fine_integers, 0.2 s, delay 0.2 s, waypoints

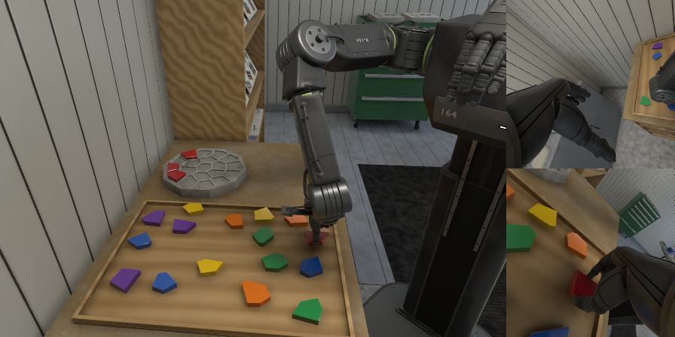R 415 -182 38, -1 0 -100, -77 -64 1, 19, tips 13 16 104, 13 59 105, 6 37 57, -8 34 51, -18 33 47. L 409 43 440, 0 0 -100, -100 0 0, 81, tips 13 10 103, 18 -89 104, 3 -90 105, -11 -90 102, -24 -88 86. Base. Camera 925 204 586, -55 -66 -51, -76 65 -1
41480,-18214,3776,28378,-13317,-64,1905,1280,1626,10442,1324,5917,10518,553,3665,5741,-805,3355,5120,-1750,3295,4655,40935,4319,43957,22226,-22201,-36,8060,1264,1035,10330,1773,-8903,10425,334,-8953,10525,-1053,-9011,10210,-2365,-8787,8574,0,0,0

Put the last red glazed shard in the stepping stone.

42054,-25262,7776,22817,-21546,-33,470,1374,3115,10141,1458,4725,10235,554,3718,5328,-797,3447,4733,-1778,3399,4367,40936,4302,43995,22232,-22196,-12,8060,1264,1036,10330,1773,-8903,10425,334,-8953,10525,-1053,-9011,10210,-2365,-8787,8574,25,-9,4
